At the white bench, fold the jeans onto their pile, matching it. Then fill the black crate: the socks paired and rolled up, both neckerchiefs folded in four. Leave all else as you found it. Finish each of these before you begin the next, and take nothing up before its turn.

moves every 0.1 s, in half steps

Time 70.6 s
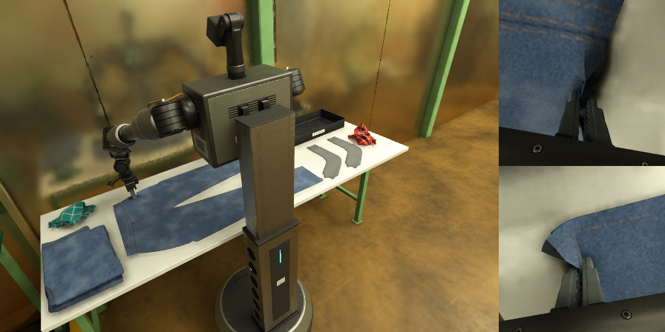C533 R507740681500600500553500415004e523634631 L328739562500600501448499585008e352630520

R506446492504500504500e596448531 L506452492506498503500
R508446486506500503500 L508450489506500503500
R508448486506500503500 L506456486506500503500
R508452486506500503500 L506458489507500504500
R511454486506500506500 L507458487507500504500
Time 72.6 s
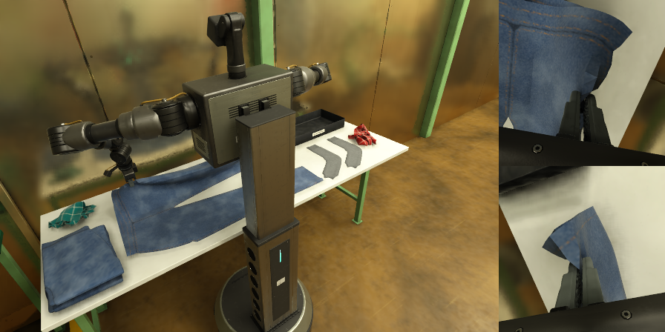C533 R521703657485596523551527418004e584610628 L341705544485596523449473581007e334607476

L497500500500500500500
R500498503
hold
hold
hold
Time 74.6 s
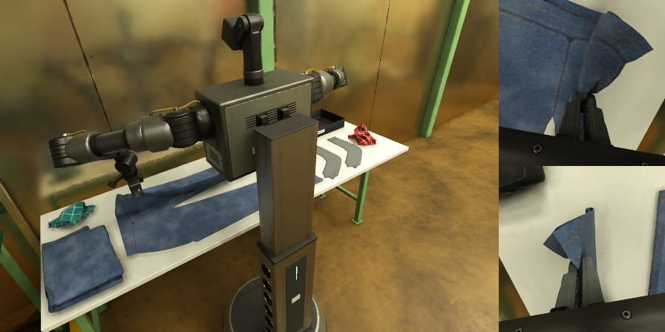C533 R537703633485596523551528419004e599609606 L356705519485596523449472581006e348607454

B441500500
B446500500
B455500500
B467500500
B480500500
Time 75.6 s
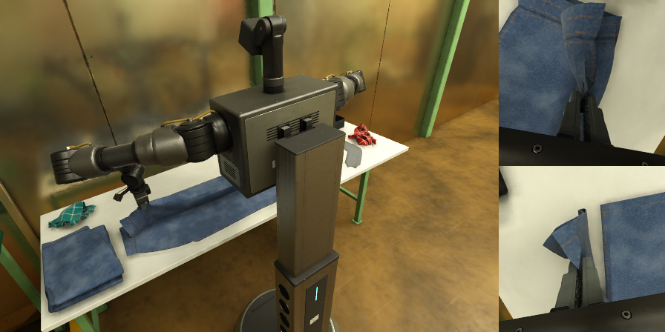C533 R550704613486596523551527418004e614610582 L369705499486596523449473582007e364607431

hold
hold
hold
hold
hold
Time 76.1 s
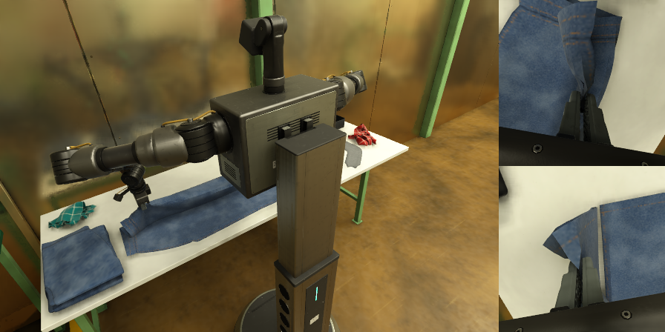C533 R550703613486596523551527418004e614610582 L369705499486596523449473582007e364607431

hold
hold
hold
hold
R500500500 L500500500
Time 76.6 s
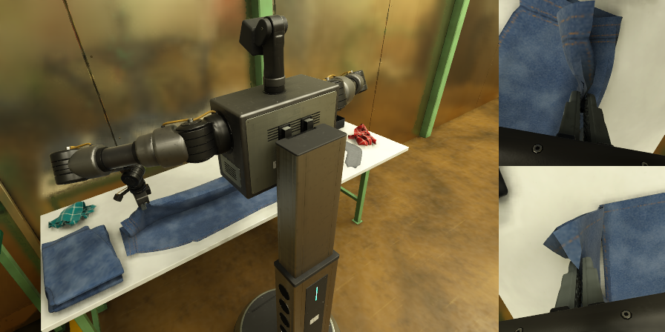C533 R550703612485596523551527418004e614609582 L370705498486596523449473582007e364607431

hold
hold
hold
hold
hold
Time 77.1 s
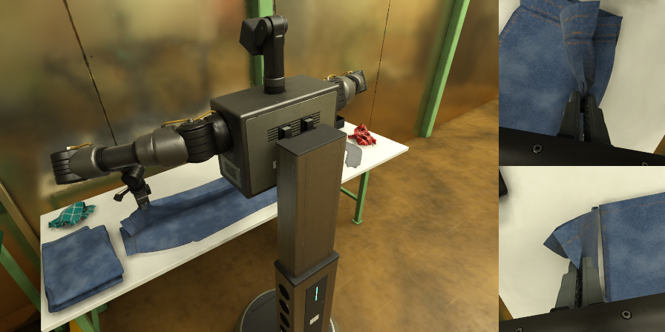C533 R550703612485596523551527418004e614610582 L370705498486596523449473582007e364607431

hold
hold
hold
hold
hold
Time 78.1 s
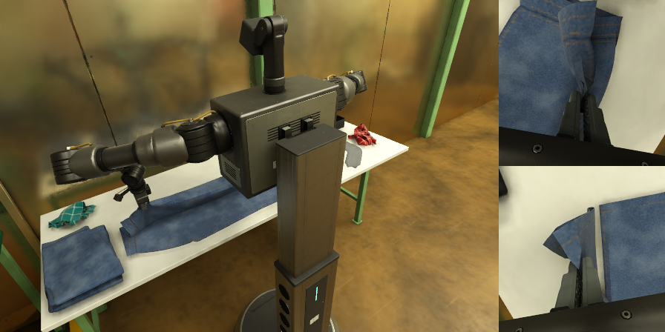C533 R550703612485596523551527418004e614610582 L370705498486596523449473582007e364607431

hold
hold
hold
hold
hold
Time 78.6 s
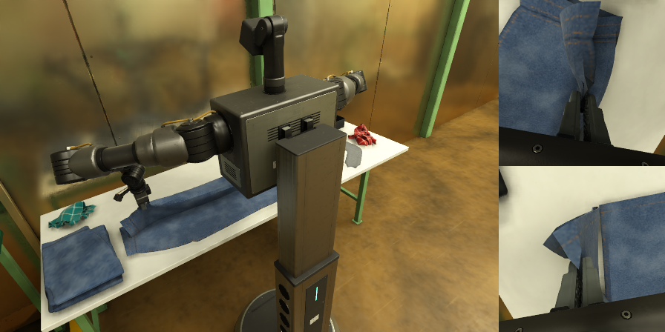C533 R550703612485596523551527418004e614610582 L370705498486596523449473582007e364607431

hold
hold
hold
hold
hold
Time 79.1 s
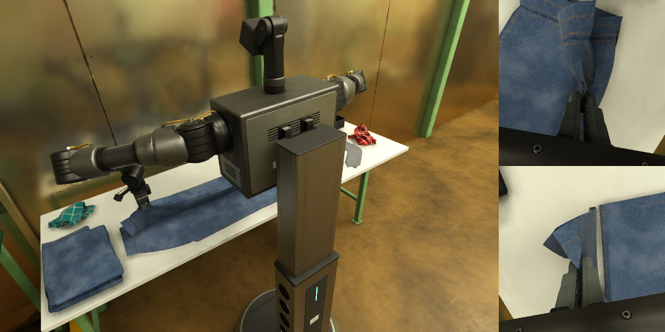C533 R550703612485596523551527418004e614610582 L370705498486596523449473582007e364607431

hold
hold
hold
hold
hold
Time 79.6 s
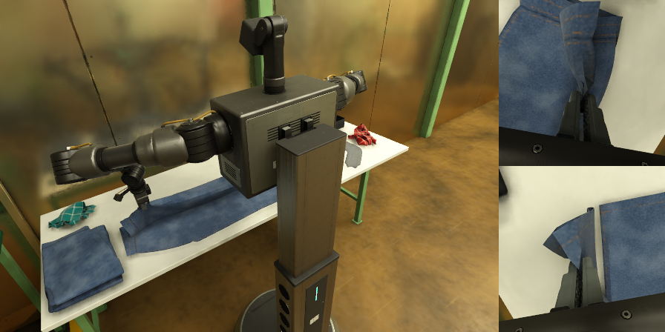C533 R550703612485596523551527418004e614610582 L370705498486596523449473582007e364607431

hold
hold
hold
hold
R510508484510500507500 L507508487510500507500
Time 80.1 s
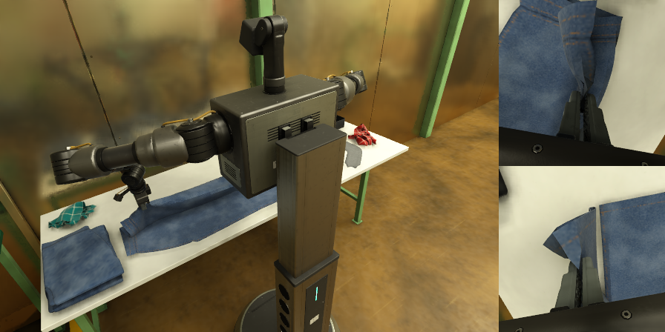C533 R550703612485596524551528419004e614610582 L370705498485596524449472581007e364607431

R520518469523500514500 L513516476521500513500
R525522458528500517500 L518520467528500517500
R524520456528500520500 L518518467530500518500
R523524460528500520500 L518522470530500518500
R521526465528500520500 L513524476528500517500
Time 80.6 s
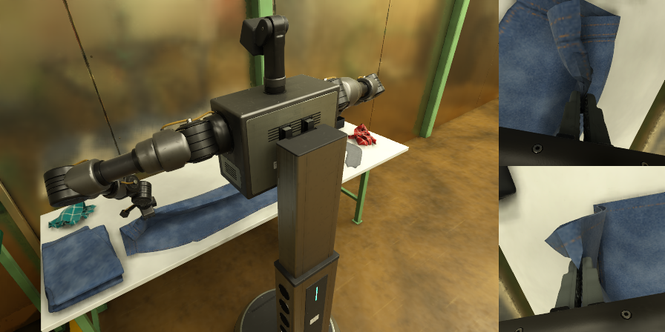C533 R555710602472585544545553428004e628613571 L374711491472585545455447572006e366613414

R521528467525500517500 L511528477525500517500
R524530467524500516500 L511528475524500516500
R525534466523502514500 L513532473523500514500
R524534467524502513500 L511534475523500514500
R523536469524500513500 L510536479523500514500
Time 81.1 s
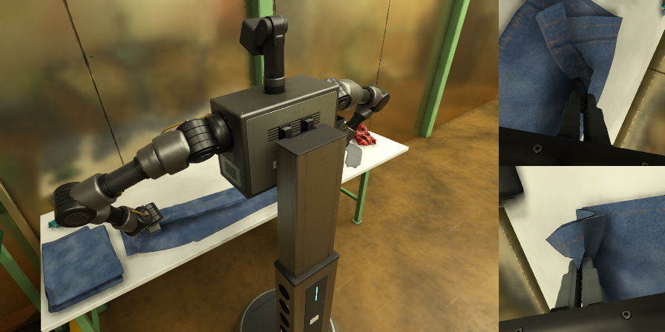C533 R561718594462571559538570440004e632622564 L377719485463571560462430560006e371624407

R521540470521500513500 L506538480520500514500
R521542470517502511500 L506538483517500511500e524560513
R518542473513502507500 L506540486511500508500
R517546472e482548484 L506544489
R517548472e482542487 L506546489
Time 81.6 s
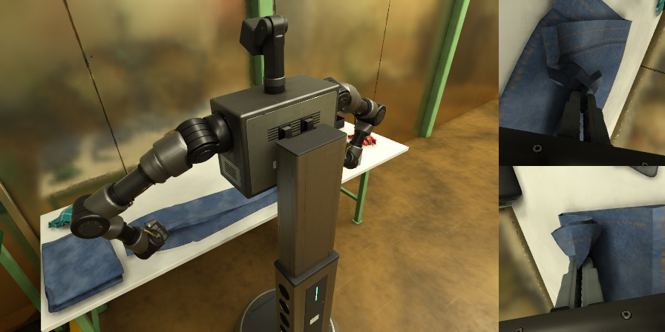C533 R565729586458562567533579448004e628637559 L378730482459562567468421553006e376637409

R514550475 L504548493
R514548477 L503546494
R508530486 L503530497
R503512494
hold
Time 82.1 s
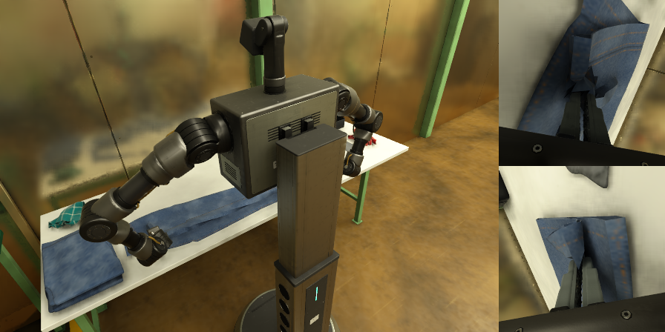C533 R568737583458562567533579448004e626644556 L379737481458562567468421552006e379643411

hold
hold
hold
hold
hold
hold
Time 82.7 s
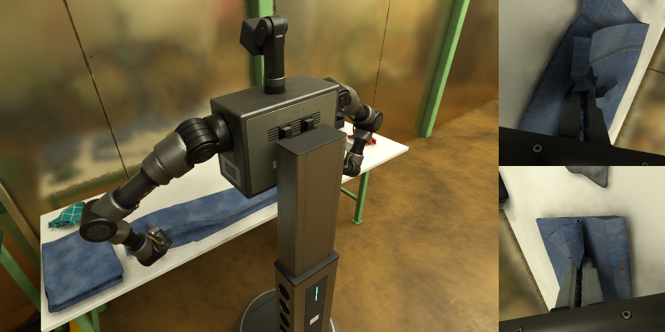C533 R567737583458562567533579447004e626644556 L379737481458562567468421552006e379644411

L499502499
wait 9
R501498499500500500510
R501496499500500500516 L501500499500500500514
R503496497 L501496499
R503494497500500500522 L501494496500500500524
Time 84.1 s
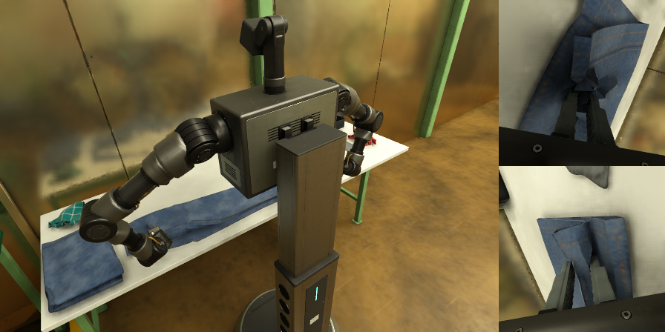C533 R568737582458562567532579447027e626644556 L379737480458561567468421552020e379644411

R501492496 L501492496
R504492493500500500509 L503490494499498499511
R507486487499500499500 L508486489
R516482479496500496508 L511482480496500496509
R520474475494500497500 L514474472494500497500
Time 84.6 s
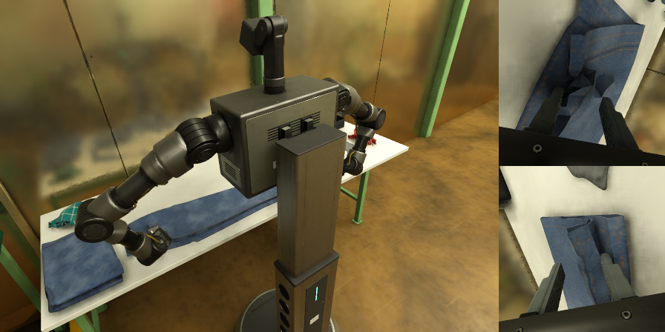C533 R570733579460564566534577446046e628641555 L381733477459563565466423554047e378641409

R521468470494500497509 L516470467494500497508
R520464472494500497500 L516466465494500497500
R516464476494500497505 L511464466494500494505
R511464489490500493500 L507464470490500493500
R508464497484500490505 L503464475484500490505
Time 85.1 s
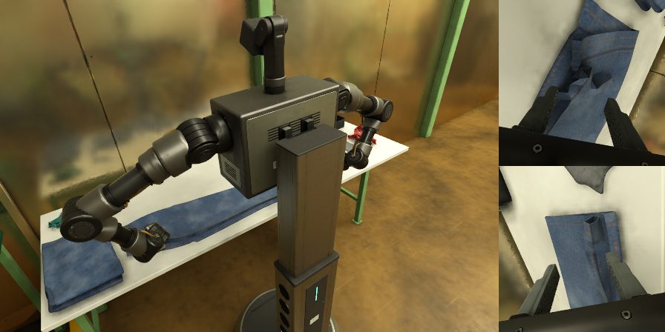C533 R574724574463570561537572441065e634632555 L384724469462570561463428559065e376632401

R508462503483498489500 L500462475483502489500
R511460506482498490505 L497460475483502489505
R514456508482500490500 L494458475483500489500
R517458508483500489500 L493458476483500489500
R511472506 L496472484489500492500
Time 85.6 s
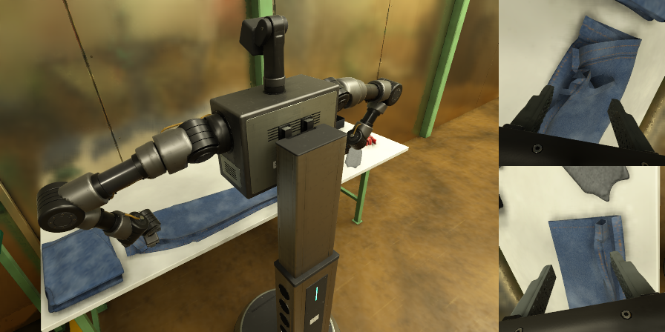C533 R577714575469581550543558431070e641613557 L383714463469581550457441569070e373614393

R506490503494500497500 L499488493
hold
hold
R500500500
B498500504
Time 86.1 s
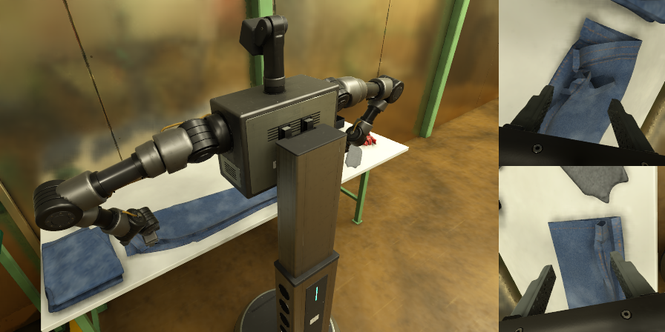C533 R578713575470582548543557430070e642610557 L383713462470582549456443569070e373612391

B493500514
B485500529
R499498496 L500500494 B478499543
B472499555
R499496496 B468498563
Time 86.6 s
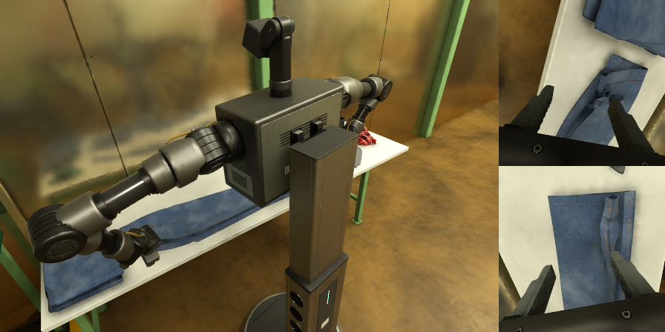C533 R565713573463582544553557437070e633610564 L389714433463582544447443562070e387612366

L503498497 B465498570
B463497573
R501502501500498500500 B464498570
B466498564
B471498555
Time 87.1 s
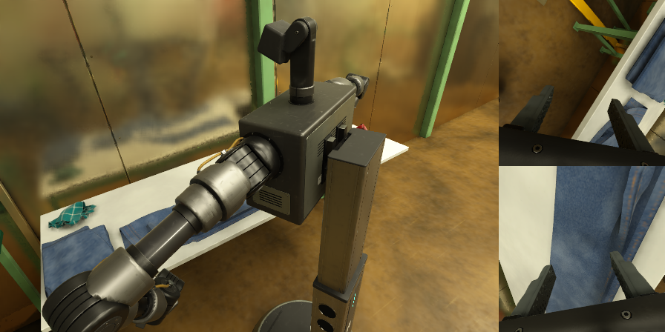C533 R544713566453582532568557454070e613610574 L411713385453582533433442546070e426611320

B477499546
B484499531
R499502504 L494502506 B491500517
R500502503500502500500
L496500504
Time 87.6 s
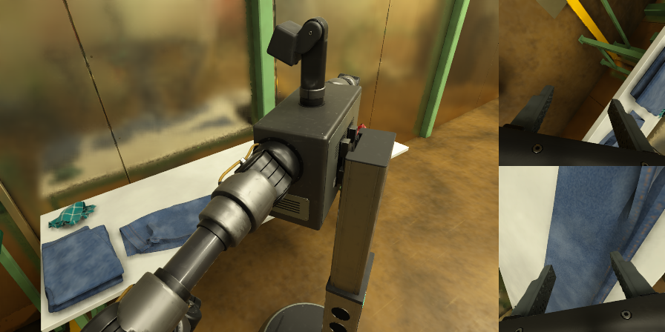C533 R539713563451582529571557459070e604610577 L420713371450582529429442541070e445612304

hold
hold
hold
R514506511506490494500 L483504534499506499497
R527512524510480487497 L465510572497510497500
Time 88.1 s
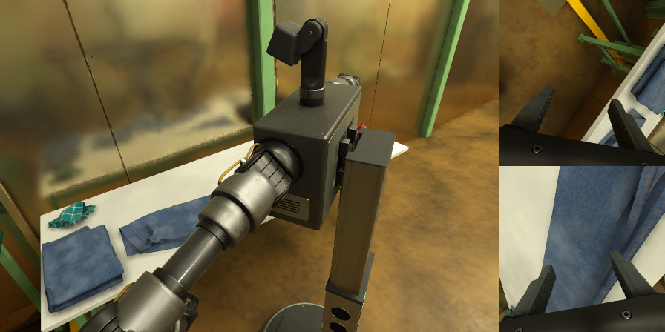C533 R541714564451583529574556464070e604610577 L417714376451582530430443543070e443612305

R533516530513476484500 L452512593496512496500
R533518530513474484500 L451512595496514496492
R534518528513474484500 L452512593496514496500
R535514530513474484497 L455510591496514496500
R535514530511476486500 L456510589496514496500e444518579
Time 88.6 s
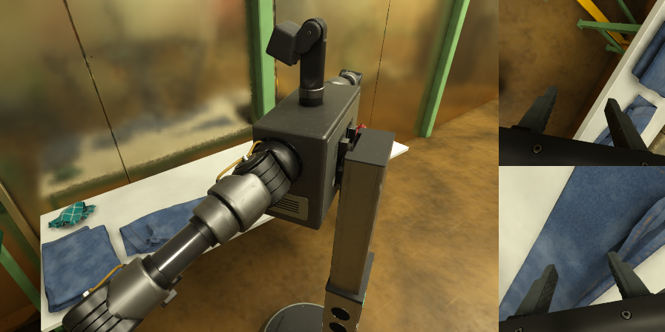C533 R549718572456586528587548488064e606606576 L405717400458585533434447553061e430620321

R534516528511476486500 L455512591496514496495e445514584
R534516528511476483500 L453512592496514496500e448514589
R533516530513476484500 L455512591496514496497e455514588
R535516530513474484500 L455510591497514497500e461512588
R535516527513474484496 L456510589497512497497
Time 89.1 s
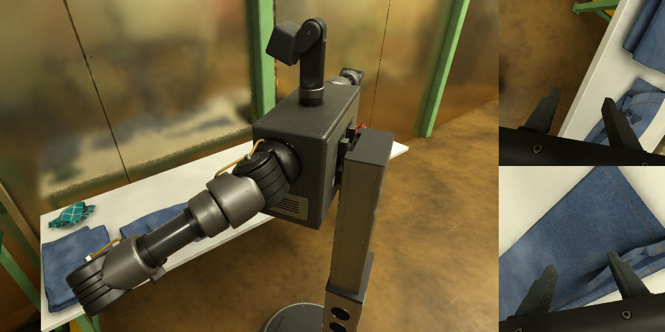C533 R558722579462588528593536512064e607604576 L394720423465587535440450562050e418623343

R534514528513476484500 L455510591497512497500
R533514530513476484495 L455512591496514496500
R534516531513474484500 L455512591496514496500
R535516530513474484500 L455510591496514496495
R535516530513476484500 L455510591497514497500
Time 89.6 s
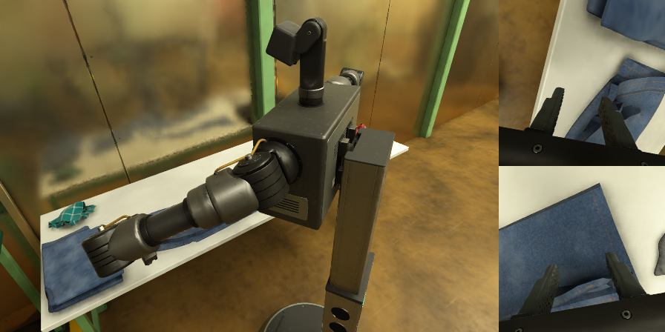C533 R565726586467590530591522534059e607604576 L384723444471589536445454570045e412627367

R533514530511476486497 L455510591497514497497e495504610
R533514530511476486500 L455510591497512497500
R531516528511476486500 L458510582496512499500
R518520518507484490500 L472516557
R506524511 L484524527
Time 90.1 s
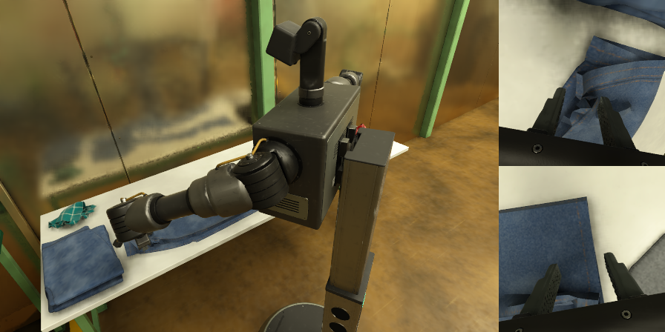C533 R573731593472591532584508553056e607606576 L373727466477591536452458577042e414629394

R499526504 L492530508500500500500
R496524501 L492528506
R496524504 L494528508
R496528507 L494530508
R496528507 L496530510
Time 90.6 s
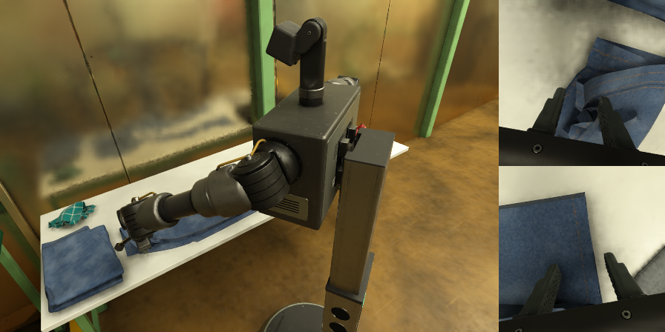C533 R572738594472590532584507553056e604612576 L371735468478591536452458577042e418634402

R497526506 L496528507
R497514503 L497516506
hold
R500502500
hold
R500502500
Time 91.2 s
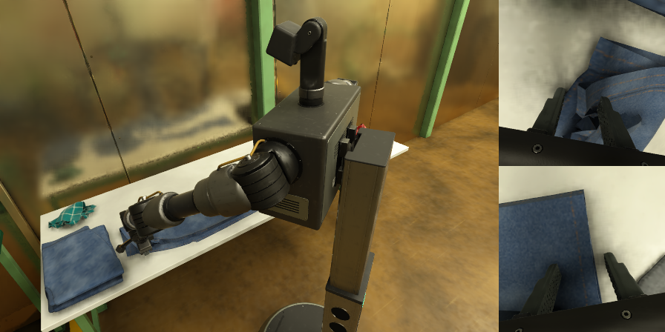C533 R572740595472590532584508553056e602615576 L371738469477591536452458577042e421637407

R499502499501500499493 L499500501500500500495
R497502497
R494502497500500500486 L500498500500500500489
R496502499 L500496500
R497502497500500500492 L499496501500500500495
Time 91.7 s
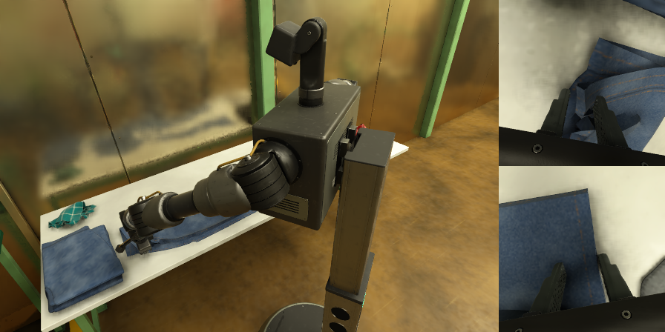C533 R571740594472590532584507553042e602615576 L371737469477591536452458577031e421637406

R496502496
R496502496501500499493 L500500503500500500495
R493502496
R494502497499500499492 L500500500500500500495
R494502497 L500500500
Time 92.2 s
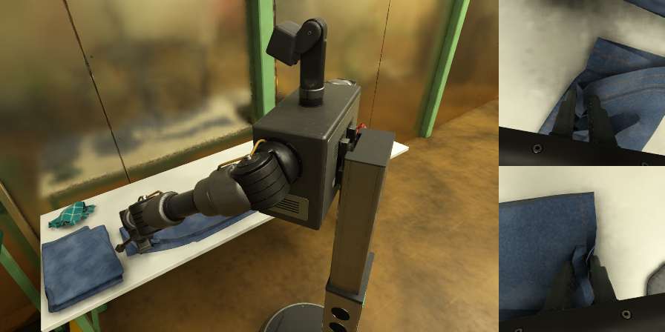C533 R569740593472590533585507553021e602615576 L371737469477591536452458577016e421637407

R496502496500500500492 L500500500500500500494
R494504494 L500500503
R496504496500500500494 L500500503500500500497
R494504494
R496504496 L500500500500500500495
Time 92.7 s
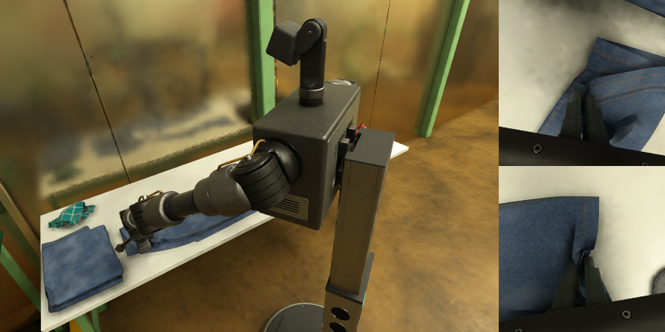C533 R568740593471590533585508553009e602616576 L371737469477591536452458577003e421637407

R494502494
hold
hold
R500504497
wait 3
L492496497506504503500
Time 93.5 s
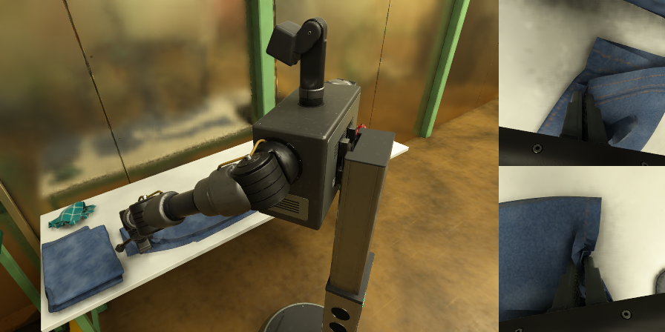C533 R567740592472590533585507553008e602616576 L371737469477590536452457577003e421637407

L487492493511508506500
L483490489514508508500
L483490489516508510500
L482492490517508508500
L480494489517510508500
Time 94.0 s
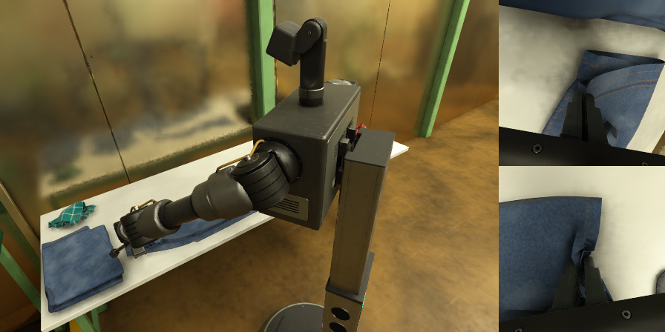C533 R567740592471590533585507553008e602616576 L366735467474583549461445574003e419638397

L480496489514508508500
L479500487513508507500
L477502492514508506500
L475502492516508507500
L476504493516506507500
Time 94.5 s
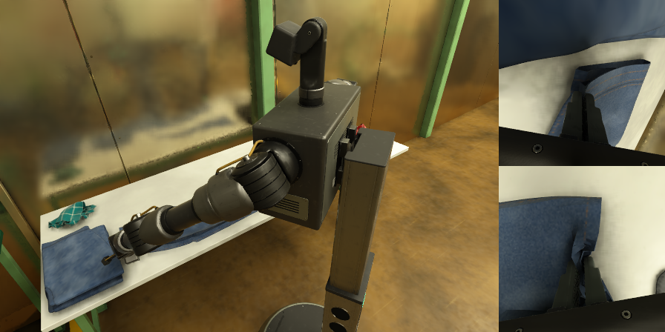C533 R567740592471590533585508553008e602616576 L361735464474575561470434569003e421642394

L479504493513506507500
L480510494513504507500
L484510496514502508500
hold
hold
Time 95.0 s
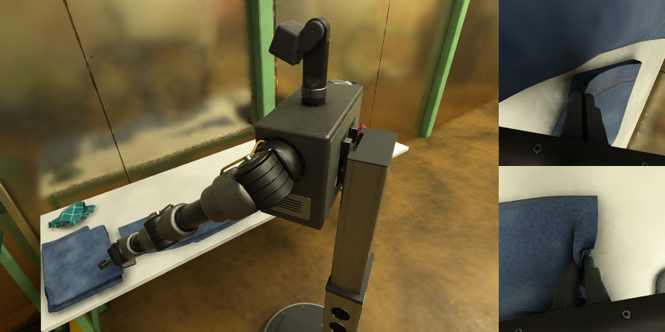C533 R567740592471590533585508553009e602616576 L358736464472569567475427564003e429650404

L499510496508500500500
R500502500500500497500 Le507510496
hold
hold
hold
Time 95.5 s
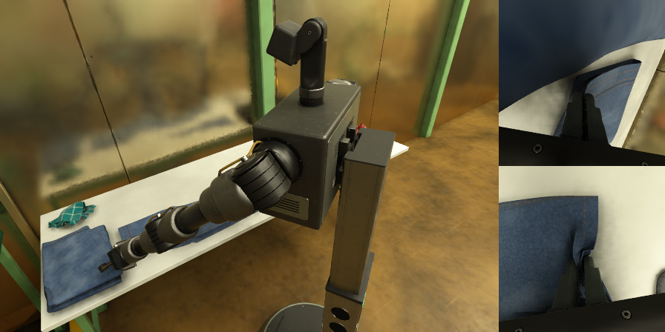C533 R567740592471590533585508553008e601616576 L358737463472567569475425562003e430652404

hold
L497500500500500500510e494498494
L499498499500500500506e489494486
Le489492483
hold
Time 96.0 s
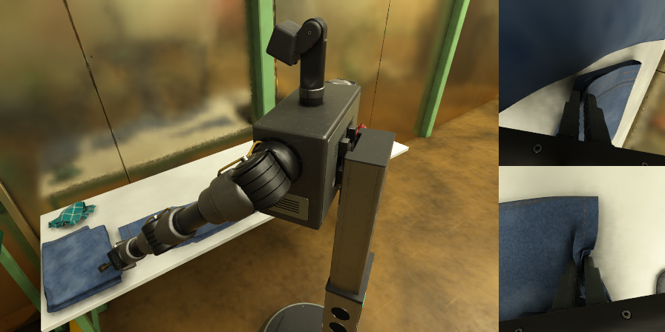C533 R567740592472590533585508553008e601616576 L357737463472567569475425562008e429651402

hold
hold
L500500500500500500509
L497498500
R497488497 L499498499500502500517
R492458494500500497500 L501494499
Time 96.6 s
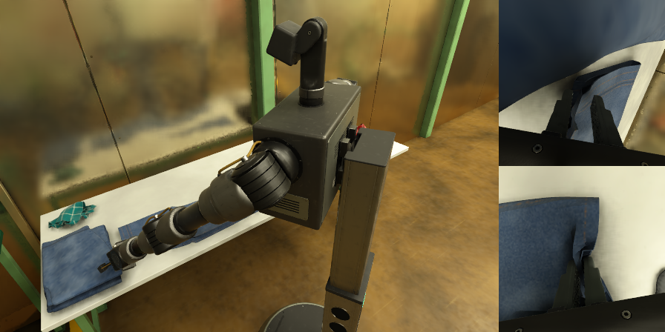C533 R567738592472590533585507553008e602615577 L357736463472567569475425562025e429651402

R486434492501500496500 L504490496497502500508
R479424487503500497500 L507482490494500497500
R477428483503500497500 L514476483493500496509
R476434484503500494500 L518468479490500496500
R472438483503500494500 L523464477490502496509
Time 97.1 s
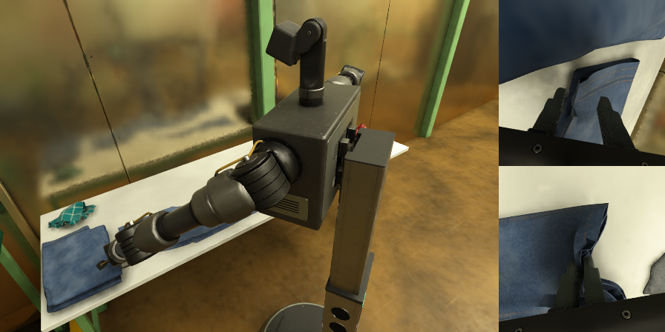C533 R562722589475590535585503553007e607602576 L359732460473571565473429565042e419641386

R465438482503500494495 L521462479490502496500
R460438477503500494500 L520466480490504499500
R459438473503500494500 L517468483489508506500e479454470
R453442470503500494500 L516472484487514510500
R450448470503500494500 L516472487487516513500
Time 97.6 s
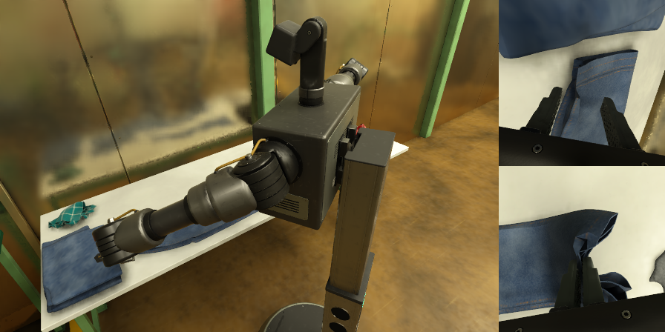C533 R550705582480591537585497553005e609596576 L365722455474576559481436574051e413629376

R449456469503500494500 L517472491487514513503
R449462469503500494500 L518474493487514513500
R448468468503500494500 L518472496487514513500
R446476466504500493500e407558534 L517474494487514513500
R449480469 L516476496489514511500
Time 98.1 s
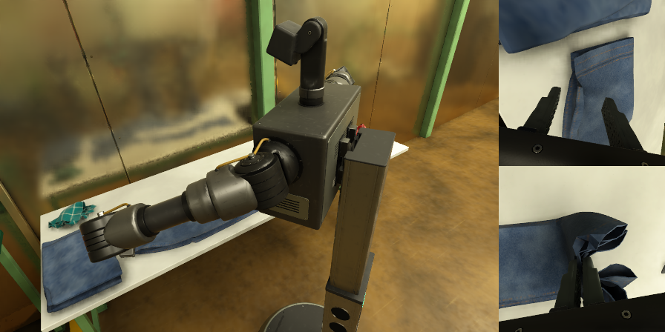C533 R537696573483590539584493553005e597605581 L369715453472579554498443582054e410621372

R458484477504500496500 L513484499492512508500
R466490480503502494500e394524521 L511488500492508506500
R469494480e381492520 L511488500493506507500
R463492477501502496500e356460520 L511486500493508507503
R455488472503500494500e319442509 L513482499490512510500
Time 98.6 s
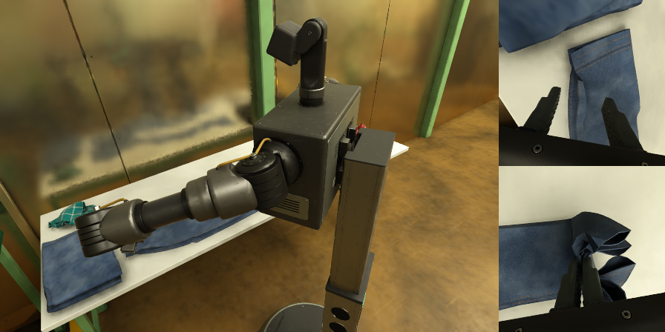C533 R528693568485590541584490553005e569606586 L372711453470581550508449586055e409616371

R445484468504500493500e292436488 L511482500490510510500
R439486465504502490500e295446465 L508490500494506506500
R436490462504502490500e309452445
R439494459506500492500e330456432
R441498460504500493500e350458421
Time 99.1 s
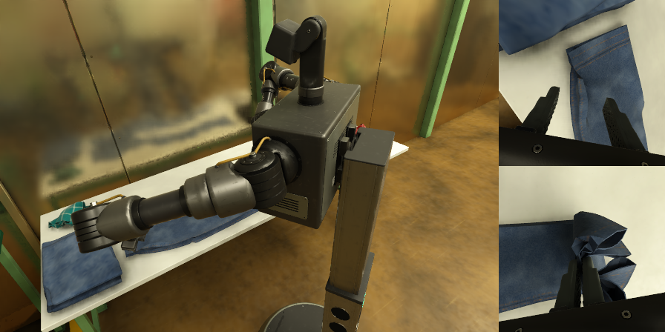C533 R512690559490589545583483553005e522593577 L374709453469582549513453587057e408613372

R441504460506500492500e374474420
R442510462506500489500e399492425
R438510460506500489500e411494425
R439518459504500490500e416494420
R441520460506500492500
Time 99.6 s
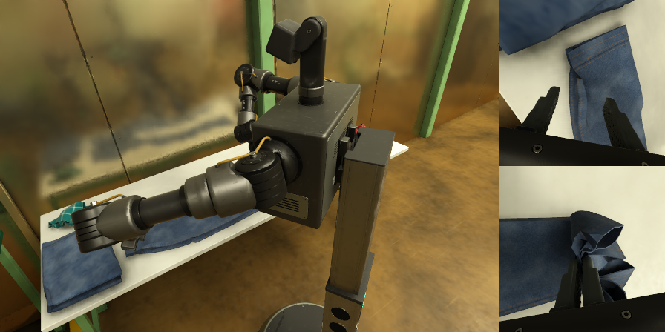C533 R496694549498587549582474551005e495589558 L374710453469582549513453587057e408613372

R442524462506500492500
R439526462507500490500
R443530463507500490500
R445528465506500492500
R446530466506500492500
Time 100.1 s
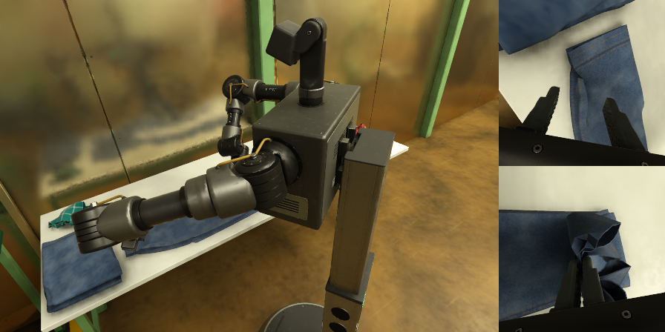C533 R482701540505584553579464549005e483596542 L374710453469582549513453587057e408613371

R448532468506500492500
R449536469506500492500
R450542468506500492500
R450548468506498492500
R453550470506498492500
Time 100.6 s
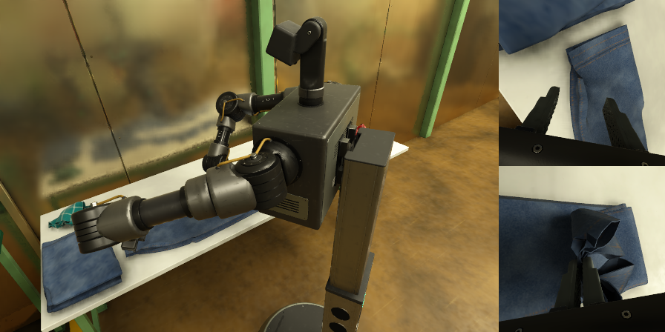C533 R469712532512581557576455547005e476607526 L374710453469582549513453587057e408613371

R456552473506500492500
R460554475504500493500
R463556477506498494500
R465560479504498496500e511580438
R469564480503500497500e521592442
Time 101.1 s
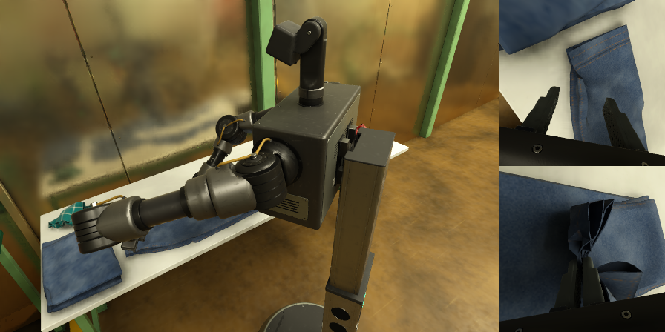C533 R459727526517578560573449546005e475624509 L374709453469582549513453587057e408613371

R475566483503500497500e530594433
R482558487e530582428
R490534493503498500500e521550453
hold
hold
